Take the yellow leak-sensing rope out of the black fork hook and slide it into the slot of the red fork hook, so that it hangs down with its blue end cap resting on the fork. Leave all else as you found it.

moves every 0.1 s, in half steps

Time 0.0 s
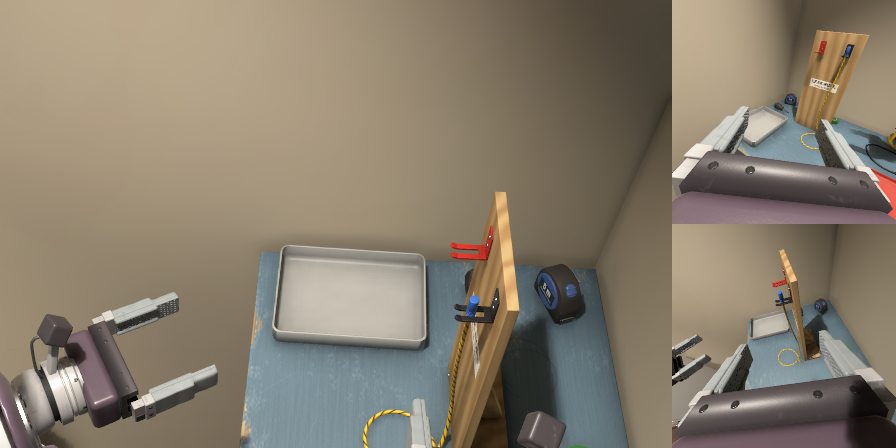C551 R536681342505549587599505491094e509596261 L468714380587507549549502413094e400652383

R501498498 L501498498500500500460
L503496497505502503460
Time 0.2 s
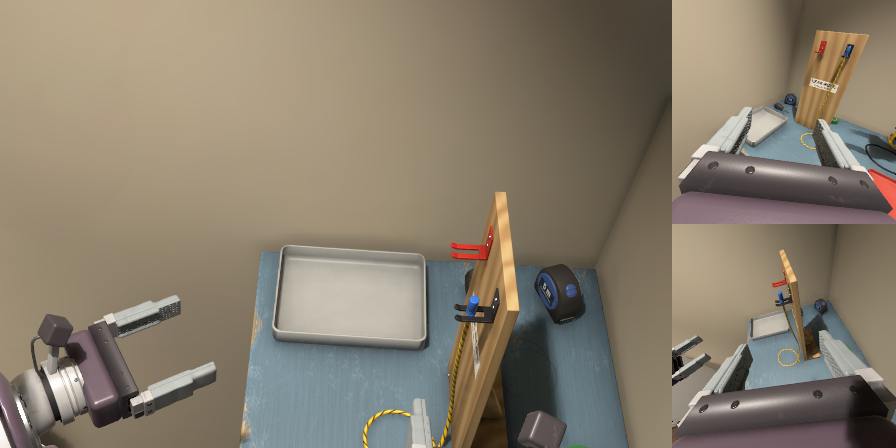C551 R536681342505549587599505491094e509596261 L468714380587507549549502413070e400652383

L510492498511502510460
L520486497521506519477
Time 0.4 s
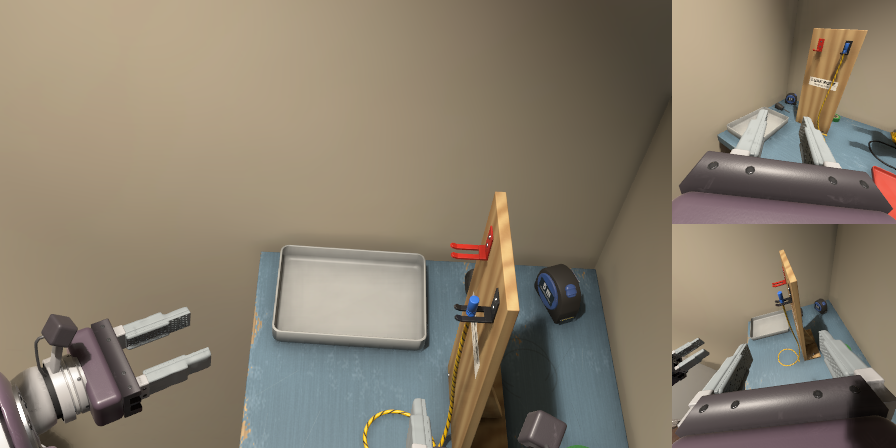C551 R536681342505549587599505491094e509596261 L469713380587509549548509413033e401651384

L530482494532508529500
L540478494542512537500
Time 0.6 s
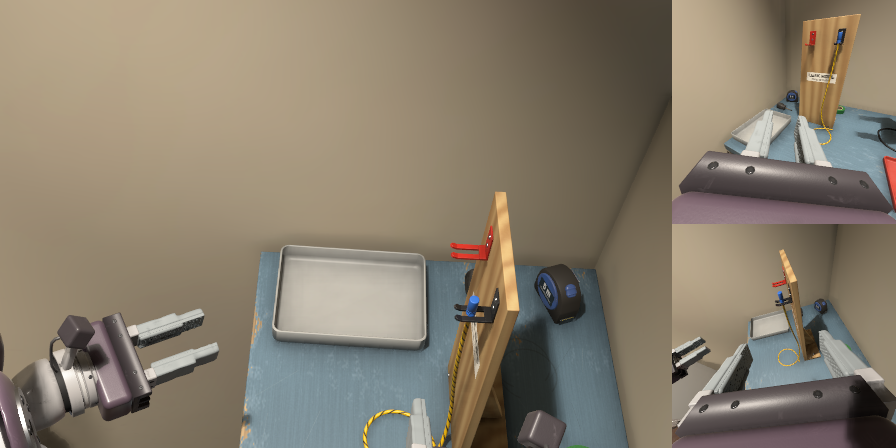C551 R536681342505549587599505491094e509596261 L473712380587512547543526413032e406648386

L547472492553518544500
L556468492562524550500
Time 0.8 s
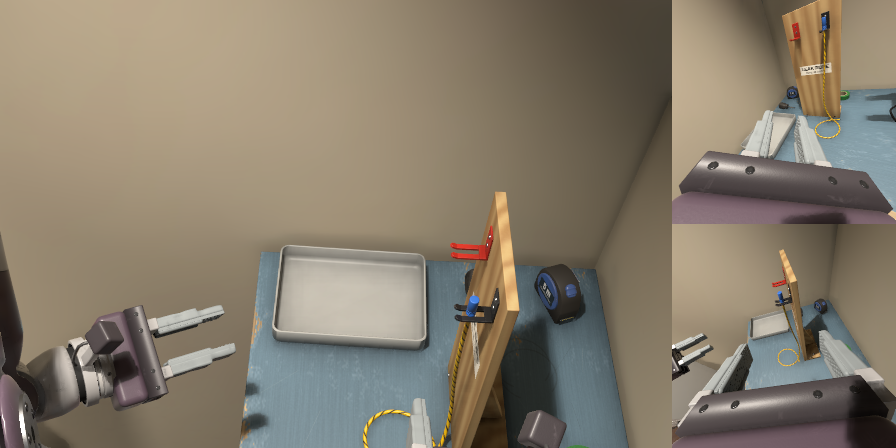C551 R536681342505549587599505491094e509596261 L478709379588518544530549418032e414642388

L560466491567528553500
L560464491569530552500
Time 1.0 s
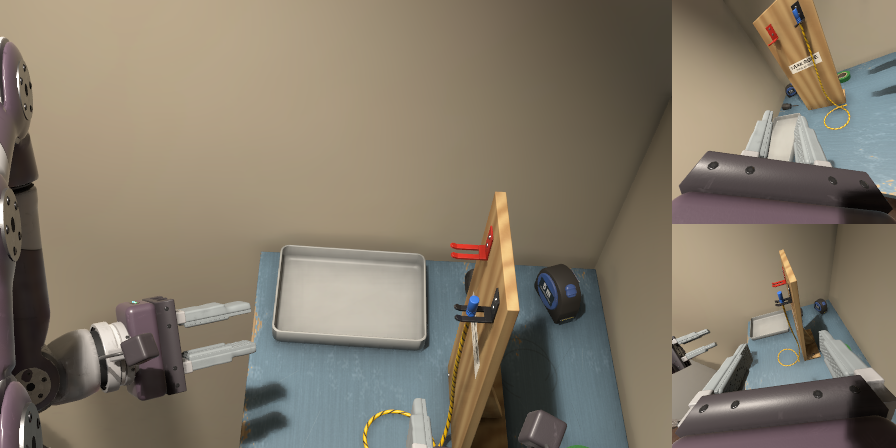C551 R536681342505549587599505491094e509596261 L484705379588525540510572431032e426633389

Re500500502 L560464491569534551500e610402462
Re501500504 L562466490570538548500e603398443
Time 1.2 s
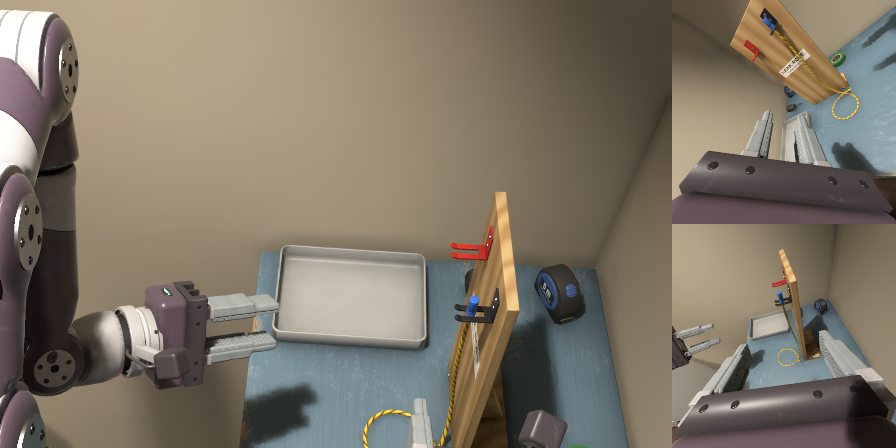C551 R536681342505550587599506491094e509596261 L491702378588532536488587452032e438623385

Re501500504 L559466489570540548500e591400427
L559466489570542546500
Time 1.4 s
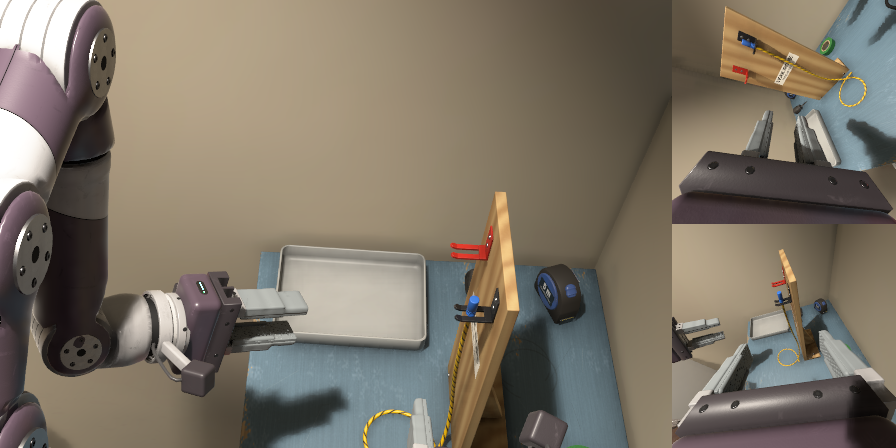C551 R536681342505549587599506491094e509596261 L496700378587537533472592472032e448613378

L559468489567546545500
L558468491567548543500
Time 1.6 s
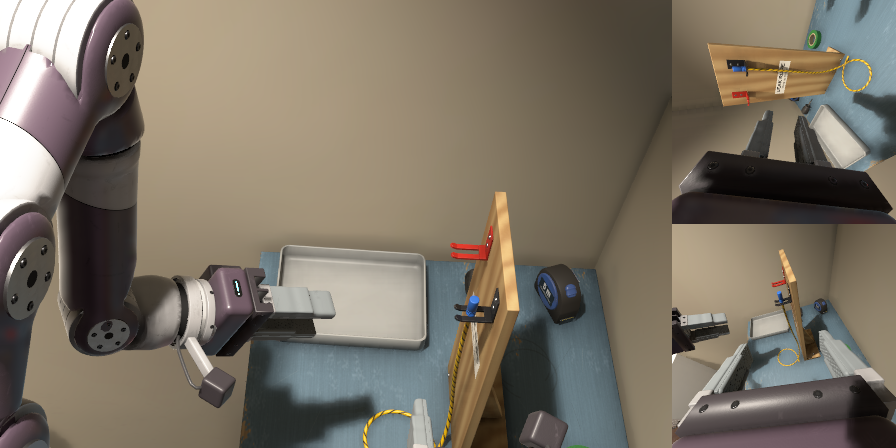C551 R536681342505549587599506491094e509596261 L502697377586543528455589501032e455604370

L558468491566550541500
L558468491564554539500
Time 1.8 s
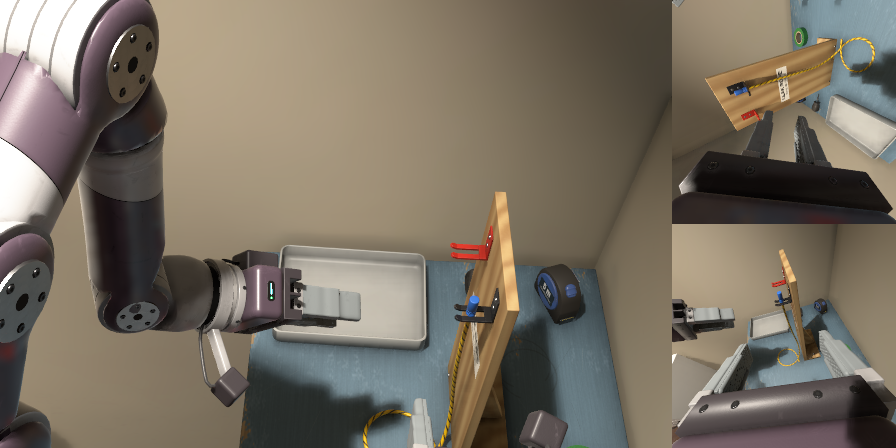C551 R536681342505549587599506491094e509596261 L510693376583551523444574538032e459596362

L557470489563556537500
L555472490561558536500
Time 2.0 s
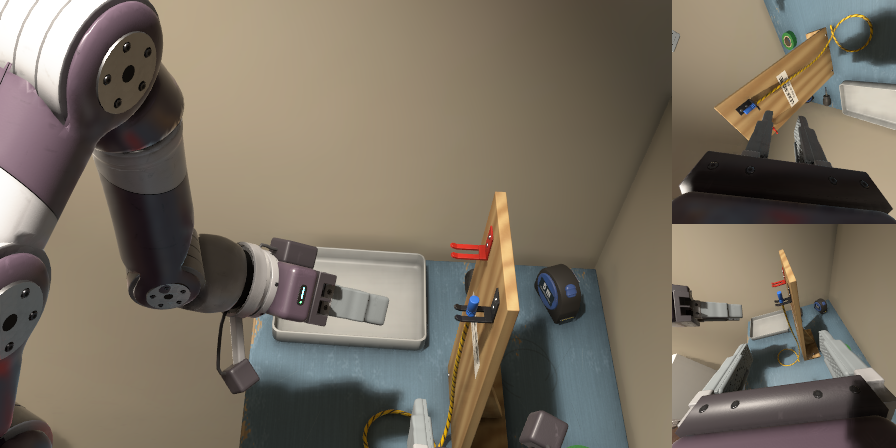C551 R536681342505549587599506491094e509596261 L514691375581556520445560558032e461590354

L553472490558558533500
L547474492553556528500
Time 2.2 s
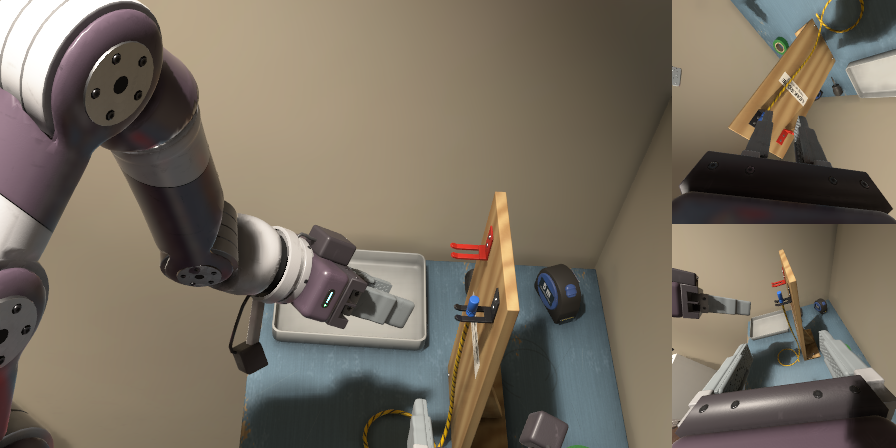C551 R536681342505549587599506491094e509596261 L522688374576563514457533584032e462587349

L544478493545552524500
L535482493538544519500
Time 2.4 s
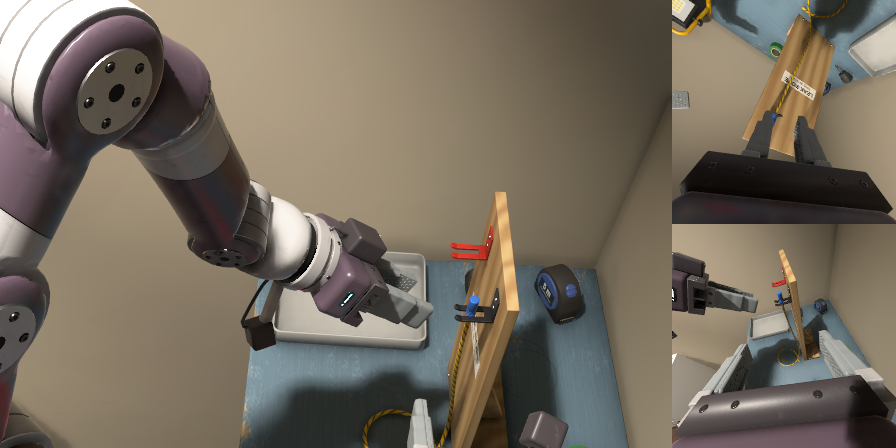C551 R536681342505549587599506491094e509596261 L525686374574566512468520593032e463585346

L528486495531536515500
L519488495521526511500
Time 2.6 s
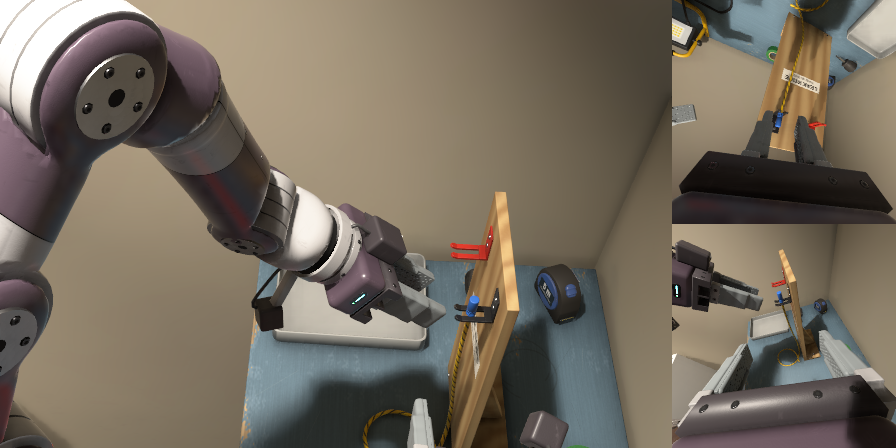C551 R536681342505549587599506491094e509596261 L529685374571570509483505598032e463584344

L513492495514518507500
L507494496507510502500
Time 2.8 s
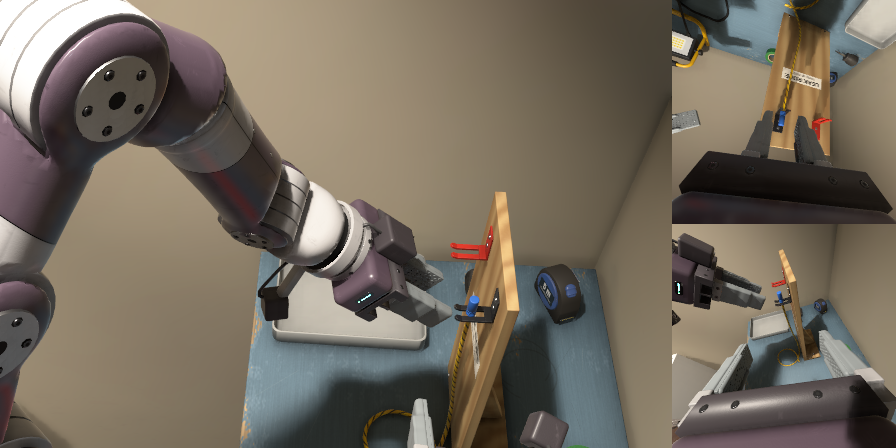C551 R536681342505549587599506491094e509596261 L530684374570571508488500599032e464584343

L501496498502504501500
hold
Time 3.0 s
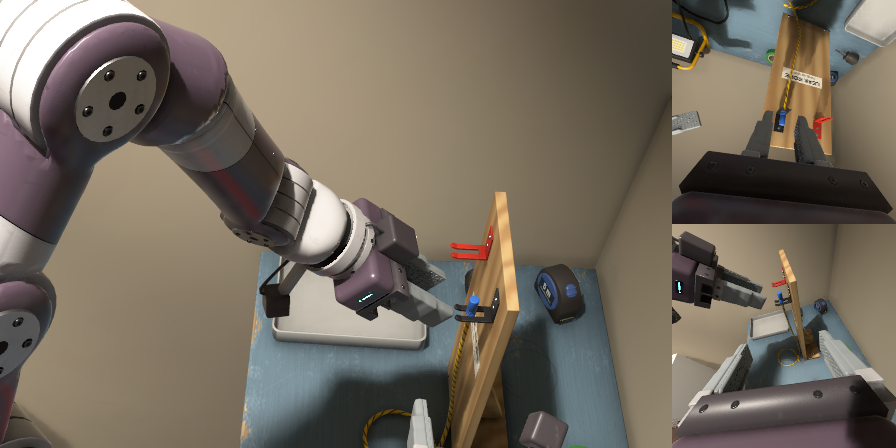C551 R536681342505549587599506491094e509596261 L530684374570571508489500599032e464583343

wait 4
L497498495
hold
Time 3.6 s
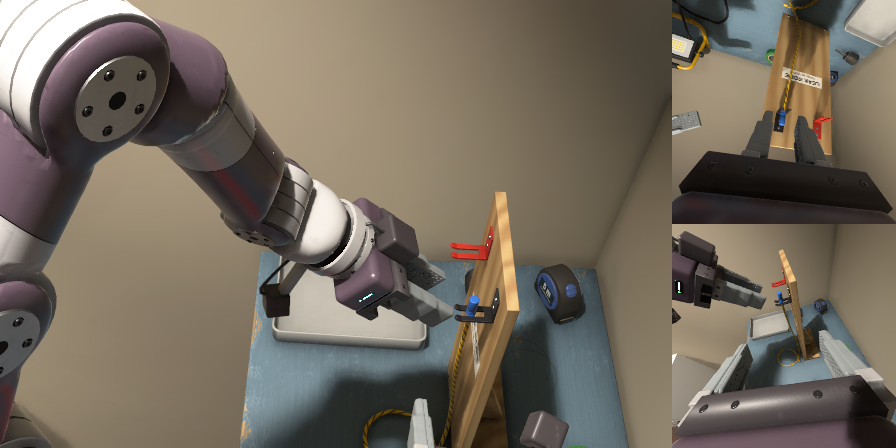C551 R536681342505549587599506491094e509596261 L530684374570571508489500599032e464583343

hold
hold
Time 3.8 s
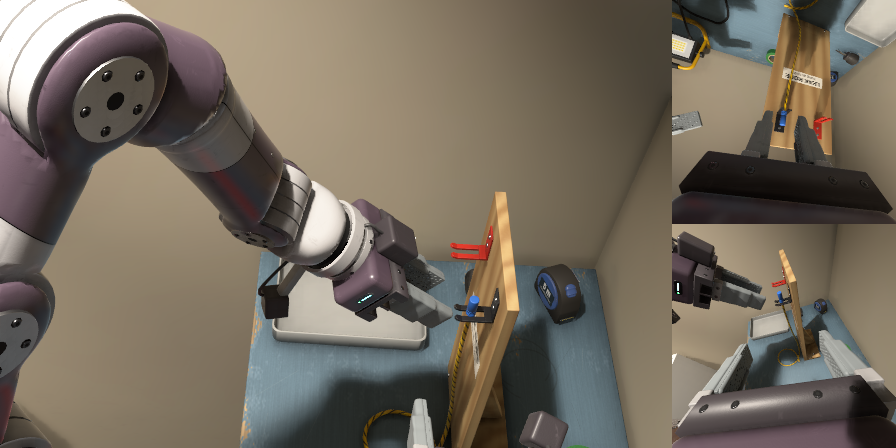C551 R536681342505549587599506491094e509596261 L530684373570571508489500599032e464583343

L508502500
L519506501
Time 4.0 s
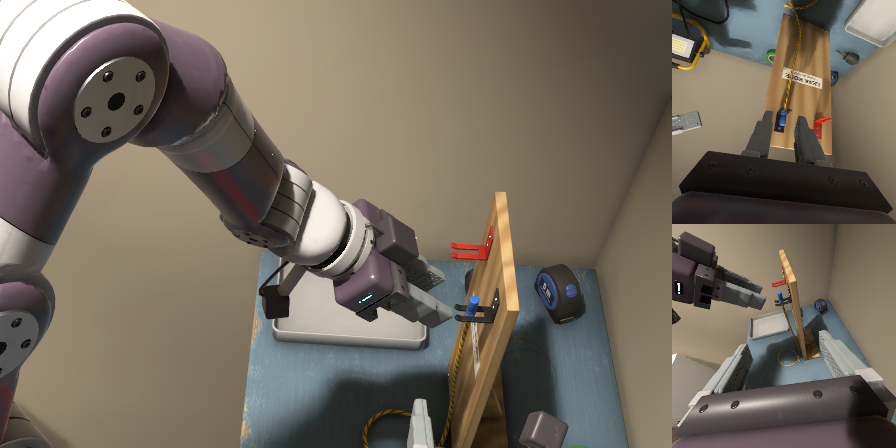C551 R536681342505549587599506491094e509596261 L530684373570571508489500599032e464584343

L529508501
L533510502
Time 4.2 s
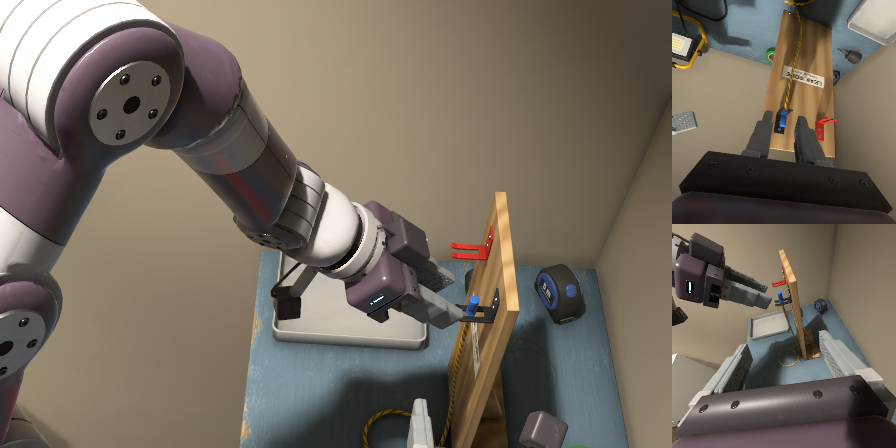C551 R536681342505549587599506491094e509596261 L534685374570571508489500599032e466585344

L533508502
L527506501
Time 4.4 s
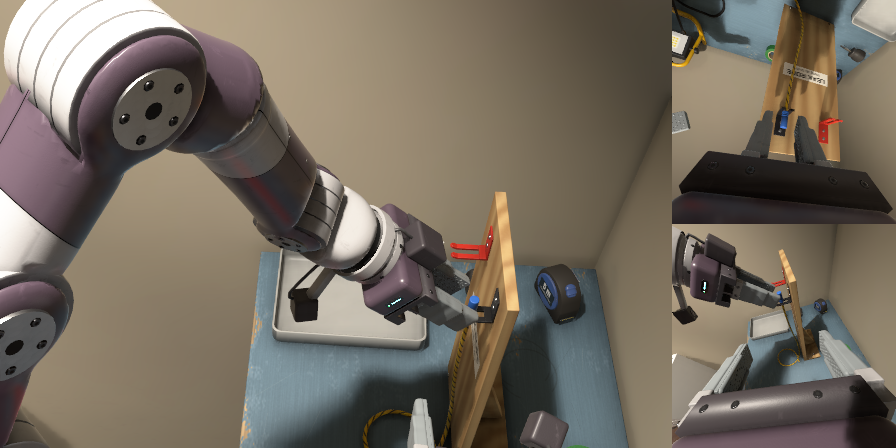C551 R536681342505549587599506491094e509596261 L537686374570571508489500599032e469587345

R497498497 L518504499500500498500
L515500500
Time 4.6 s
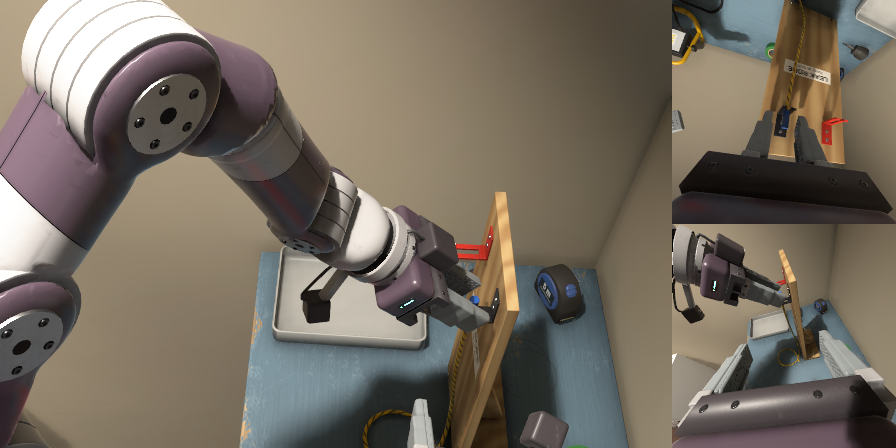C551 R536681342505549587599506491094e509596261 L540687374570571508489500599032e471588345

hold
hold
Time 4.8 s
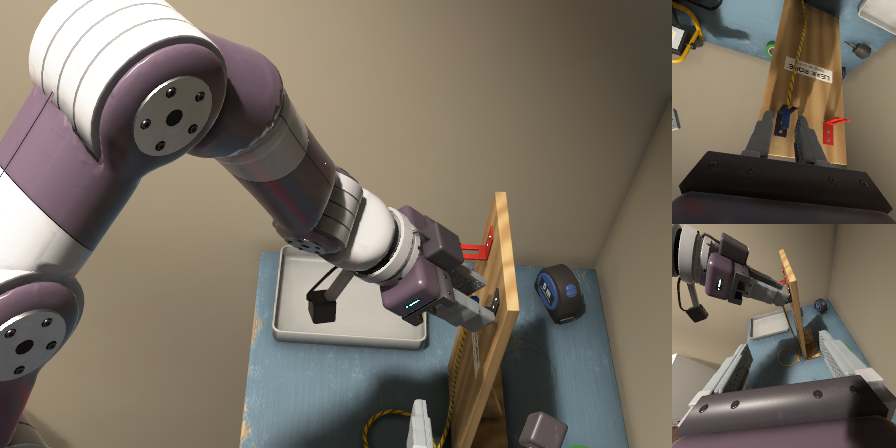C551 R536681341505549587599506491094e509596261 L541687375570571507489500599032e471588346

hold
L500498498502500500468
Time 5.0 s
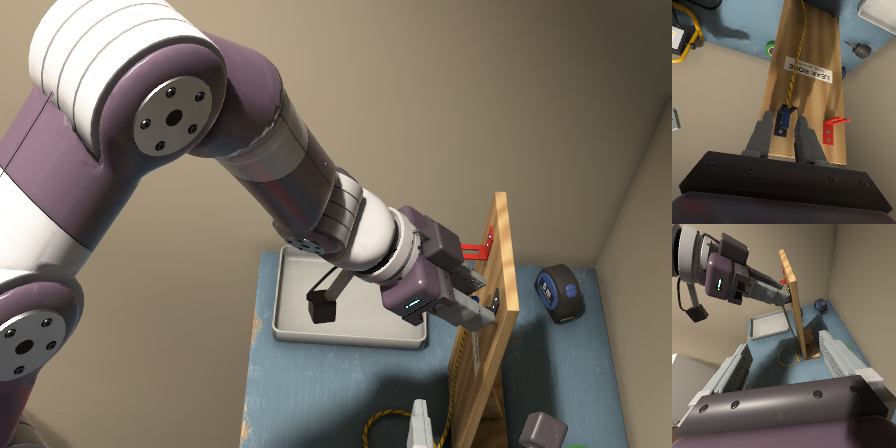C551 R536681341505549587599506491094e509596261 L541687375570571508489500599032e471588345

hold
hold
